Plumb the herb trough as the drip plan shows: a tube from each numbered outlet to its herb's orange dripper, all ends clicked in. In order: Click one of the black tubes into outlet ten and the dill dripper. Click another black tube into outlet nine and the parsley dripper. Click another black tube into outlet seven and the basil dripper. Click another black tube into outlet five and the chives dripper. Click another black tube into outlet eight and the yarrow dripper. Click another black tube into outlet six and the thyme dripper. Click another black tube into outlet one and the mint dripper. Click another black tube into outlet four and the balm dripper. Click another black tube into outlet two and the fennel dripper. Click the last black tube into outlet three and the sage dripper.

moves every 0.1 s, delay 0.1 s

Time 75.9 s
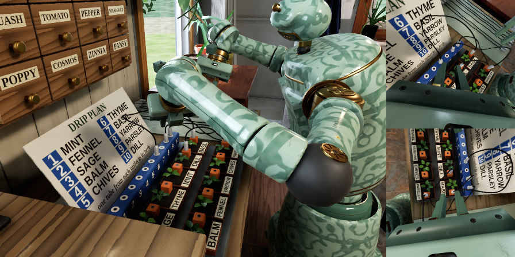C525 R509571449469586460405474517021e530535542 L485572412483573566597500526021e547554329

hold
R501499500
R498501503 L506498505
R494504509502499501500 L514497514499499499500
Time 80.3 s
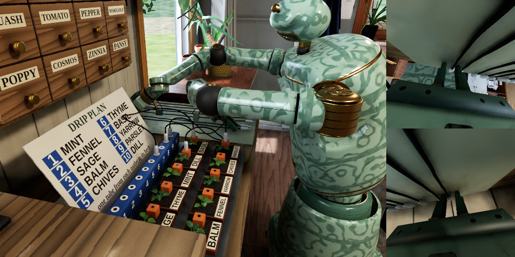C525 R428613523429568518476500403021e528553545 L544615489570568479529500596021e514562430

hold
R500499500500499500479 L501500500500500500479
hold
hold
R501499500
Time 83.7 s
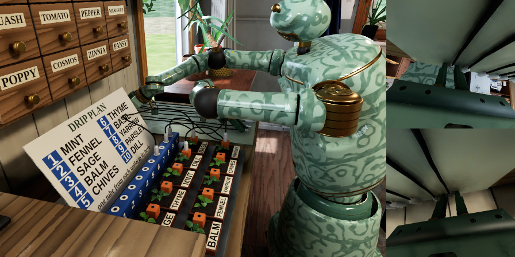C525 R423613523428568514480500402012e526556542 L551615486569568477532501595012e513563427

hold
hold
hold
R506493499 L500489500
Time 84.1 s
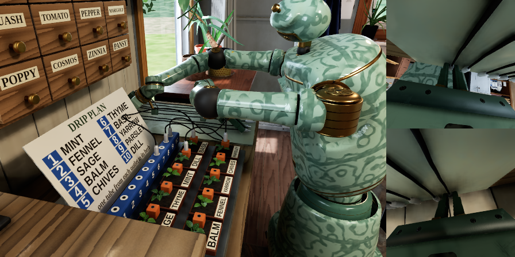C525 R423613523428568514480500402012e526556542 L551615486569568477532500595012e513563427

R512484498 L499475500501501501500
R523470493499501500500 L498460500506507505500
R533465488497502499500 L498451500511512510500
R537466485488509495500 L497453499514516513500
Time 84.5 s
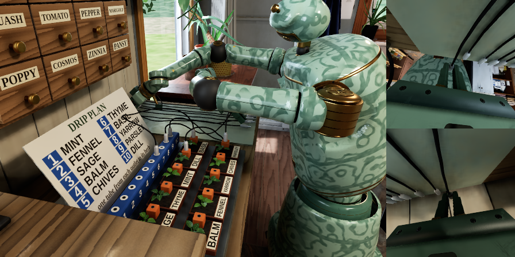C525 R431603520428568514479498402012e530546549 L550601486562575477540495592011e513551426

R536472484478516490500 L496460498515517514500
R532477483473519487500 L494467497515517514500
R529480482472519487500 L493473497514516514500
R527482482472520488500 L493477496514515513500
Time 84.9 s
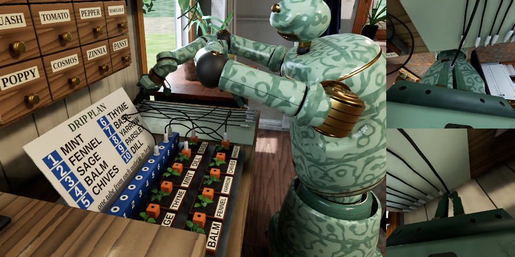C525 R443594514440580506457474414012e533540553 L547587486543589482560487579012e514539424

R525483483472520488500 L492480495513514512500
R523485482472520488500 L490481494512513511500
R522486482472520488500 L489482493512513511500
R521486481472520488500 L488484492512513511500
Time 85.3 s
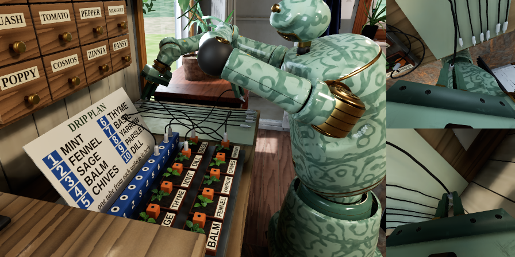C525 R455587505453587485427452451012e537540559 L542578483522597494579485559012e516528415

R520486480472520488500 L488486491512513511500
R518486479472519488500 L486487489511513511500
R516487479471519489500 L484488488511513511500
R515487478471520489500 L482489487512512511500
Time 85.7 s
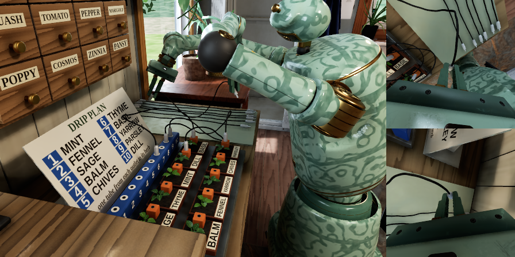C525 R462582497459583462411454494012e539545564 L536572479507599509591490540012e515524403

R514487477472520488500 L480490485512512511500
R511486475472519488500 L477492482511512511500
R509485473472519489500 L474493479511512511500
R506485471472519489500e501514503 L469495475511512511500
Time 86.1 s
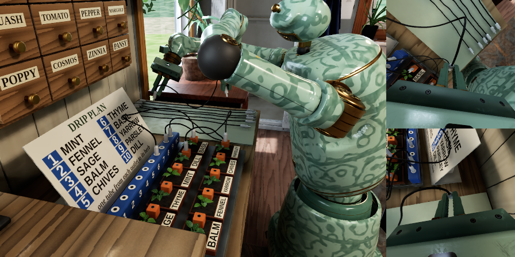C525 R467576486458570442410475536012e541552567 L526569472495596526598499522012e515525387

R503485469473519489500 L465497471511512510500
R498486470477516490500 L464499469509510509500
R495488474481513493500 L465501470507508507500
R494491481487509495500 L473502477505505505500
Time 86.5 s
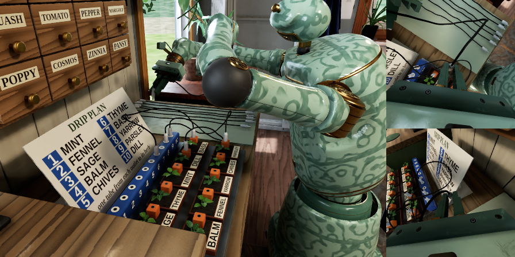C525 R466571475452556433419501559012e540555566 L513568461489591539599509508012e517532370

R496493487492505497500 L481502484503503503500
R498496494 L491501492501501502500
R500499498499501500500 L498500497
hold
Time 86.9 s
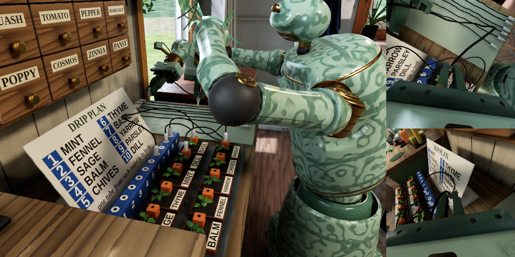C525 R464569470449551431423510564012e537557563 L505569456487589544599512505011e520537361

hold
hold
hold
B498502504
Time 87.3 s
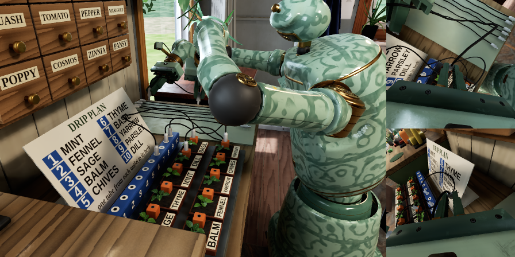C525 R464569470449551431424510564012e537557563 L505569456487589543599512505011e520537361

B490509517
B480519535
R503497496 B472527548
B468531552
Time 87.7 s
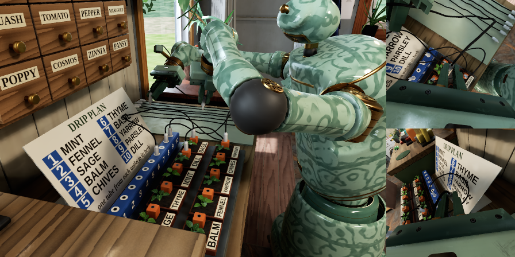C525 R468569453454551427419510558012e535557554 L510569441484589542599512512011e529536351

B471526548
B479519536
B490509518
hold
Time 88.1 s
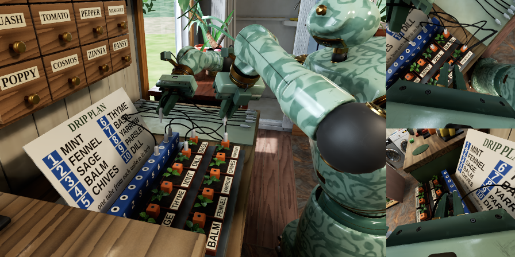C525 R479569421463551422413509548012e533557528 L523569414478589540596512524011e553537326

hold
hold
hold
hold
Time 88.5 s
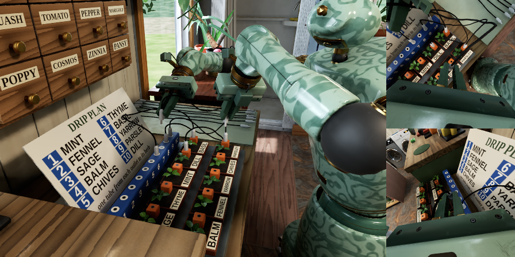C525 R479569421463551422413510548012e533557526 L523569414479589540596512524011e555536324

hold
hold
hold
hold
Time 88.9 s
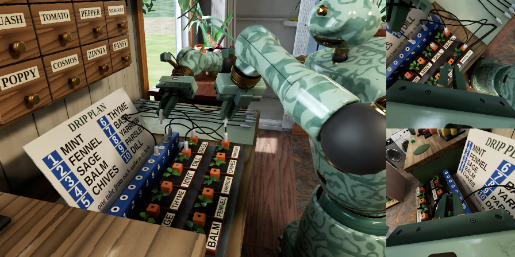C525 R479569421463551422413510548012e533557526 L523569415479589540596512524011e555537324

R497504493502500500500 L501504498503500500500
R494509485506500499500 L501510495506500499500
R490517477513501498500 L500518492513500498500
R488523475518502497500 L500525492519500498500
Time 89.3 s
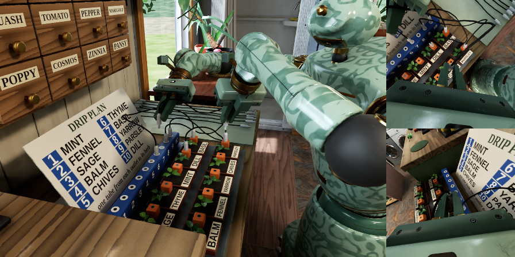C525 R477572417464556425413508548012e531556522 L523572413480587545596510525011e556540322

R490527479518502497500 L501529493519500498500
R494527486514501498500 L501529495515500499500
R497520494508501499500 L501522498508500500500
R499513498 L501514500503500500500
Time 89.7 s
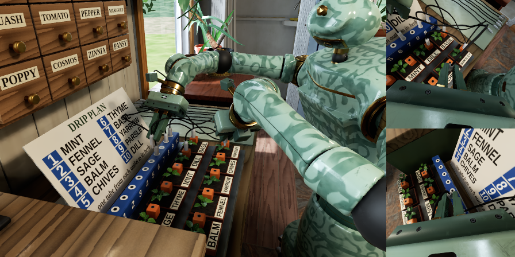C525 R473583409465572440414501551012e527551506 L523584411482574565597501526011e564556312

R501507500 L501507500
R501503500 L500503500
hold
hold
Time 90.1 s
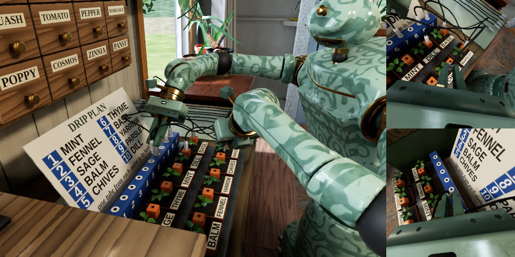C525 R473586409465573442414500551012e527552505 L523587411482573566597500526012e565559310

hold
hold
R498501496 L500501505
R495503491 L499504511
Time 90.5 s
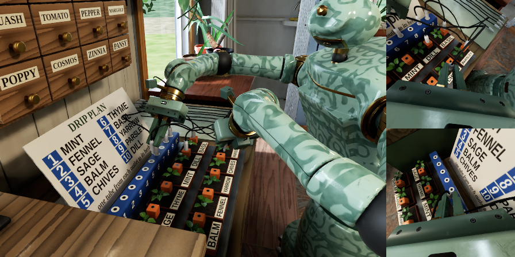C525 R473586409465573441414500551012e527552504 L523587411482573566597500526012e565559310

R493506486 L498507516
R492507484 L497508517
R493508487 L497509514
R495508492 L498510510
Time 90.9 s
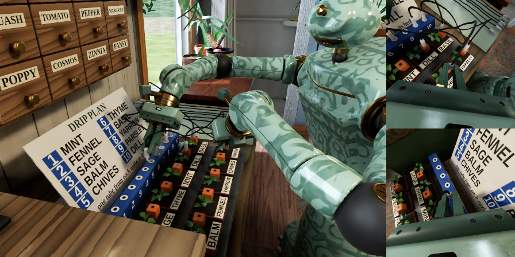C525 R469590403466573441414500551012e526554496 L522591418483573566597500525012e560561315

R498507496 L500509505
R500505499 L501507502
R501503500
L500501500
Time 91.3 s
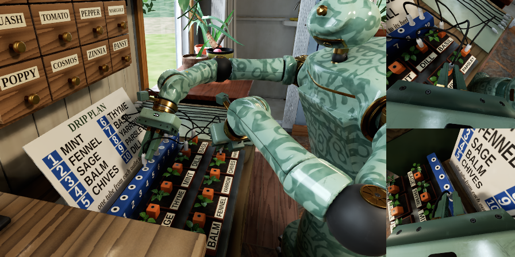C525 R468592402465573441414500551012e526556495 L521594420482573566597500525012e559563316

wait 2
L501499500
R501499500 L501499499
R502500500 L501500499
R502502499 L501502500
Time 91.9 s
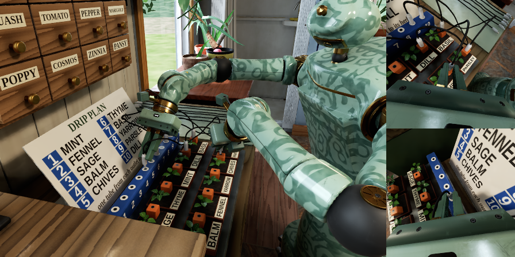C525 R468592402465573441414500551012e526556495 L521595419482573566597500526012e559563316

R501504500 L501505500
R500505500 L501506500
R500505500 L501506500
R501506500 L501507500
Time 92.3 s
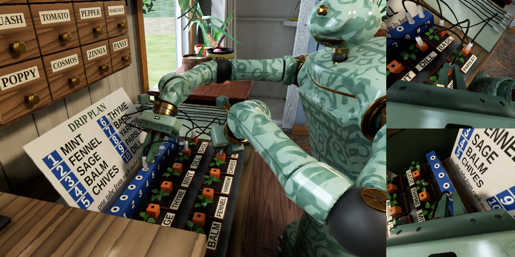C525 R469594402465573441414500551012e526557495 L521596419482573566597501525012e559564316

R501507500 L501508500
R501508500 L500509500
R501509500 L500511500
R501511500 L500513500
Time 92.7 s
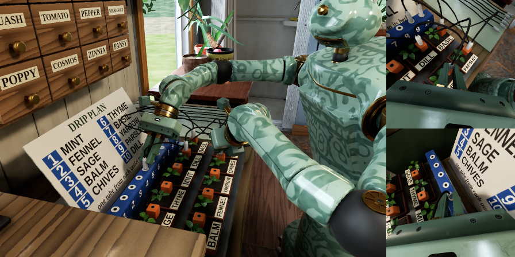C525 R469596402464572441414499551012e526558496 L522598419482572567597501525012e560565316

R501512500 L500511500
R501514499 L500513500
L500514500
hold
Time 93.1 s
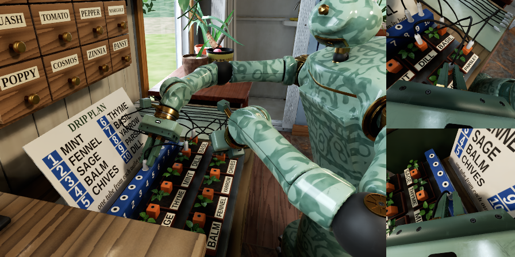C525 R469597402464572441414499551012e526559496 L522598419481571568597501525012e560566315

hold
hold
hold
R501505500 L500505500
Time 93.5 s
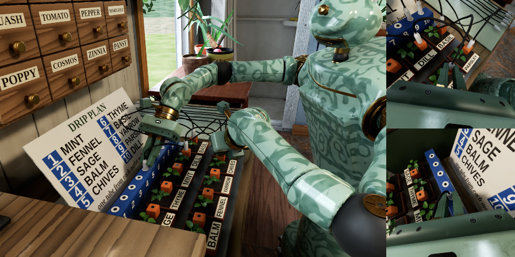C525 R469597402464572441414499551012e526559496 L522599419481571568597501525012e560566315

R501501500 L500501500
R501498500 L500499500
R501497500 L500497500
hold
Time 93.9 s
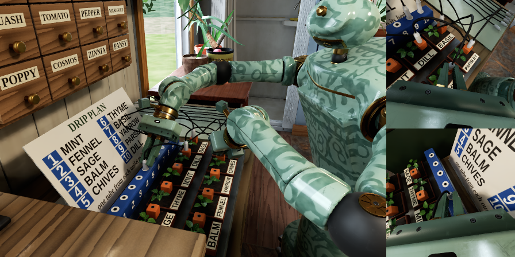C525 R469597401465573441414500551012e526559496 L522599419483573566597500525012e560566316

hold
R501496500 L501499500
hold
hold
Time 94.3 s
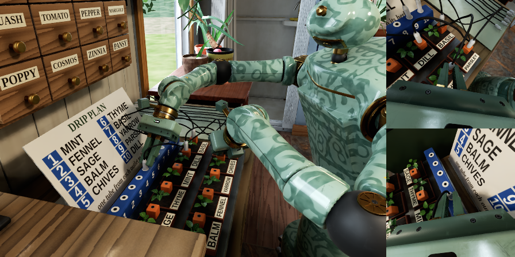C525 R468597401466574442414500551012e526558495 L522599419483573566597500525012e559565316

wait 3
R501497500
hold
R501497500499500501510 L501499500500500500510
R501497500499500501509
hold
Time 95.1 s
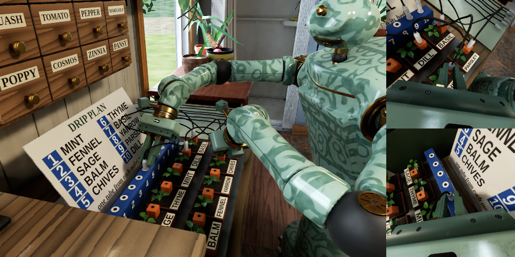C525 R468596401465573442414500551022e526558495 L521599419483573566597500525022e559565316

hold
R501499501 L501497499
R503489504 L502488496
R506478507501499500500 L504476492
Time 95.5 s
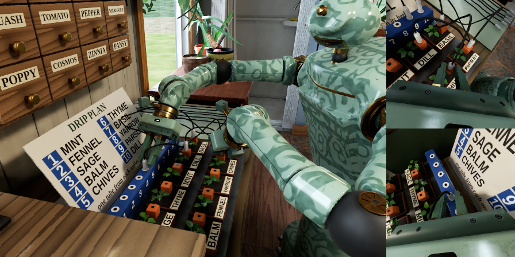C525 R469596401465573441414500551021e526558495 L522599419483573566597500525022e560565316

R510464510502497501500 L507464488499500499500
R515456512506494503500 L510456486499499498500
R520454512513488507500 L514455487497497496500
R523458510519483510500 L517458488495496494500
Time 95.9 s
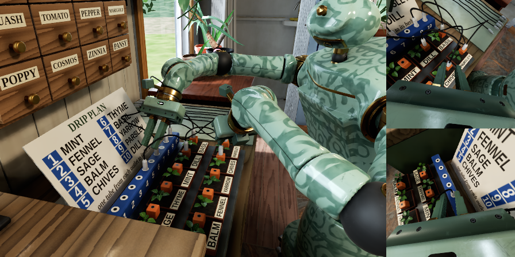C525 R472583405466575443412496547021e526549500 L524585414483574565596499526022e562559313

R525466507519482509500 L518466490495496494500
R526474504516485507500 L517474493496497495500
R522482501510490505500 L514482496497498497500
R516489500506494503500 L511489498498499498500
